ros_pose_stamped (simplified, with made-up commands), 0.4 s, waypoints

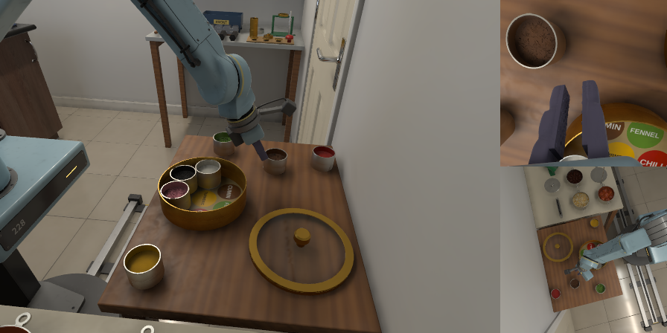R 644 142 87, 41 15 -90, 37 -93 1, 14. Base. Camera 650 -412 450, -4 81 -59, 100 8 4
pose: {position: {x: 0.6440, y: 0.1418, z: 0.0870}, orientation: {x: -0.956, y: -0.186, z: -0.223, w: 0.037}}
gripper: {position: 0.0140}
base: {forward: 0.0000, left: 0.0000, turn_left: 0.000}

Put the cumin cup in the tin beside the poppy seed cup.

pose: {position: {x: 0.6872, y: 0.1780, z: 0.0847}, orientation: {x: -0.956, y: -0.187, z: -0.223, w: 0.041}}
base: {forward: 0.0000, left: -0.0002, turn_left: 0.000}
